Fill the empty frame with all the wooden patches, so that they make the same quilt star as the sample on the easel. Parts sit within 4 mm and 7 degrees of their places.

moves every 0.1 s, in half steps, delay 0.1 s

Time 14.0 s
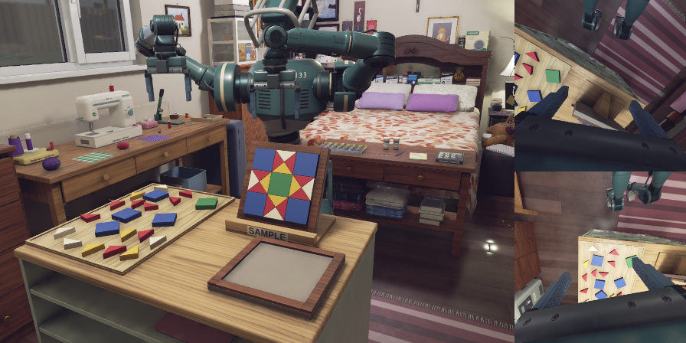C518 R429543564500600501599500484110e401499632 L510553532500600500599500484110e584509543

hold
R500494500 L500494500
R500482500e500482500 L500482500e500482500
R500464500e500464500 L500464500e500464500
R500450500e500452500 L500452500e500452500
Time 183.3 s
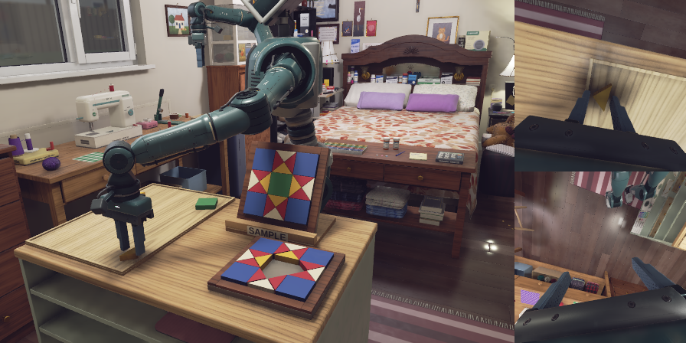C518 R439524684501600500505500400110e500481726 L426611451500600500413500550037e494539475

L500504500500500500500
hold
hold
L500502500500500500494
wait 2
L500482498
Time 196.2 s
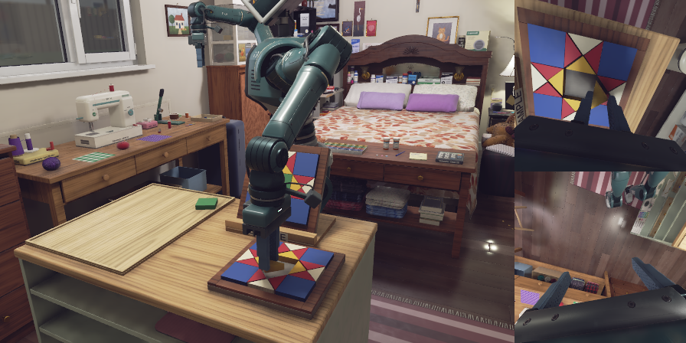C518 R439524684501600500505500400110e500481726 L502604421500600500453500412027e536507473

hold
hold
hold
L498504502
L500508502
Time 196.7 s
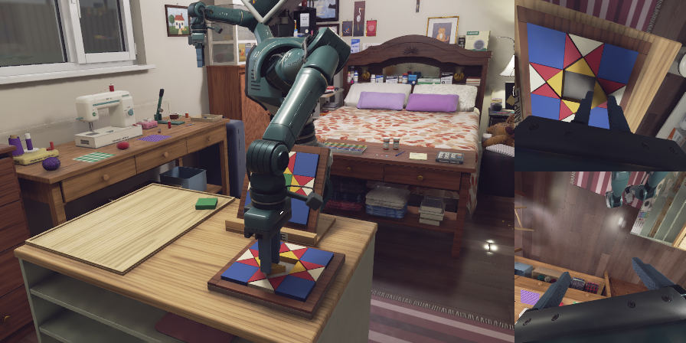C518 R439524685501600500505500400110e500481726 L502605420500600500455500411027e535508473

L500514502500502500500
L500518500
L498516498
hold
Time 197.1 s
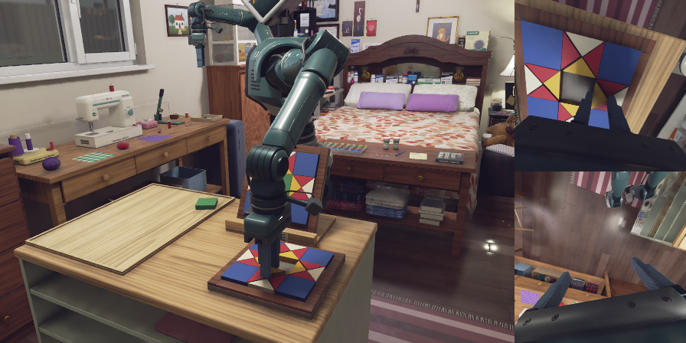C518 R439524685501600500505500400110e500481726 L502608421500600500454500411027e535509473

L500502498
hold
hold
L498502500500500500510
L498500500500500500507
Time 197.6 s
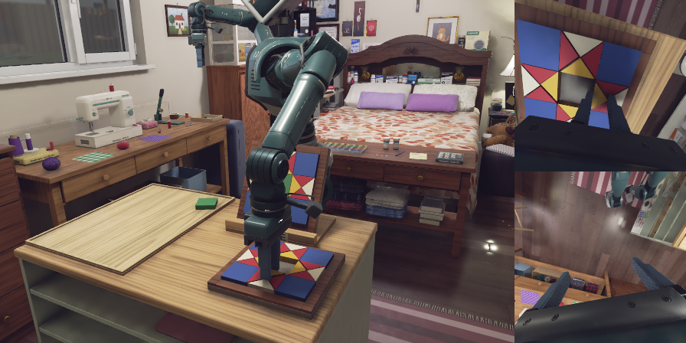C518 R439524684501600500505500400110e500481726 L502609420500600500454500411027e534510472

L500500500
hold
hold
hold
L495484505500504500500
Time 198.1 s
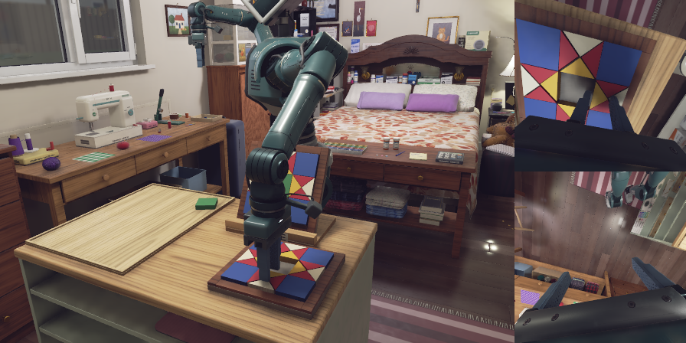C518 R439524684501600500505500400110e500481726 L502609420500600500454500411034e534510472

L489470516500508500532
L477468541500516500500e525476510
L461478563500524500500
L448488581500528500500
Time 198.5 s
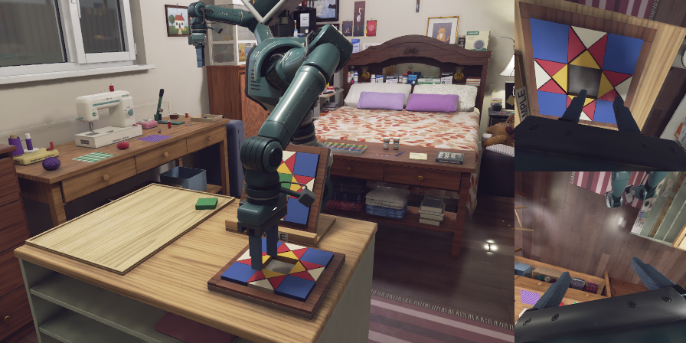C518 R439524685501600500505500400110e500481726 L498604426500600500446500416053e537506474

L445496590500530500500
L439500597502530500500
L442500596500528500500
L443500598500528500500
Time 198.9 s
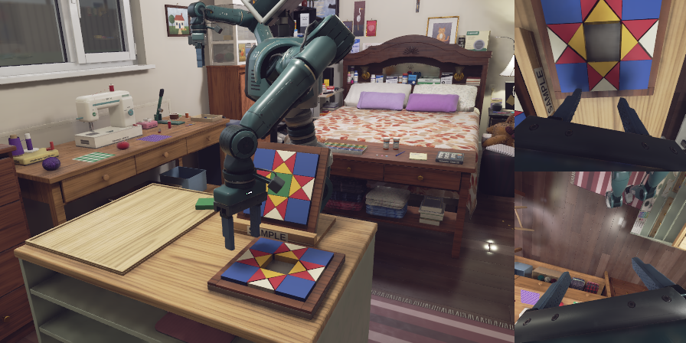C518 R439524685501600500505500400110e500481726 L488603442500600500432500427066e538501475

L448500597502530500500e492504497
L449500601502530500500e489512494
L451500601500528500500e485518491
L457500602500528500500
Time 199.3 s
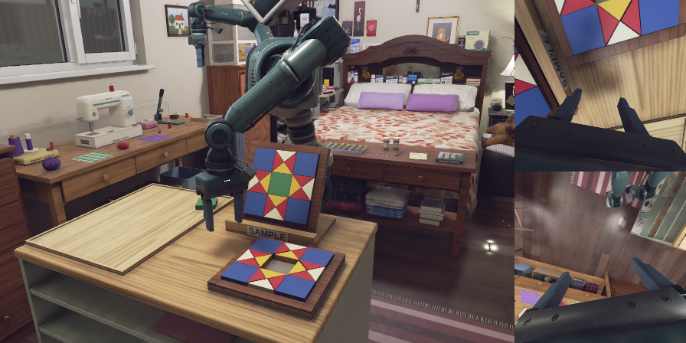C518 R439524684501600500505500400110e500481726 L476603466500600500416500445066e536502475

L458500605502530500500
L464502608502530500500
L468502606500528500500
L470500609500528500500
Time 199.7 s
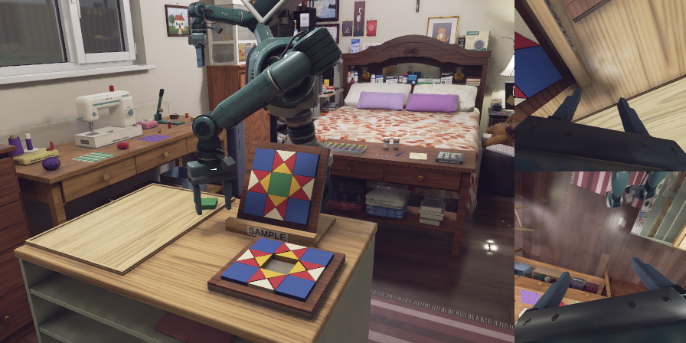C518 R439524684501600500505500400110e500481726 L468603488500600500407500464066e531507472

L472500607500528500500
L472504607500530500500
L476508599500530500500
L478514584502530500500
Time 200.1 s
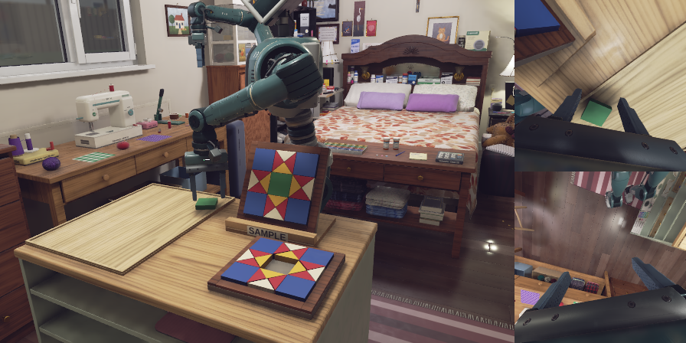C518 R439524685501600500505500400110e500481726 L462603510500600500401500484066e521520470

L483518566502528500500
L489522541500522500500
L496522522500516500500
L499516508500510500500
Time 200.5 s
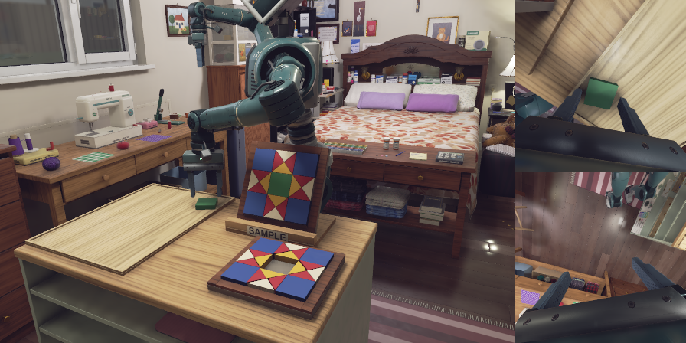C518 R439524685501600500505500400110e500481726 L459607522500600500400500502066e512533471

hold
hold
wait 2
L500510500
L500520500
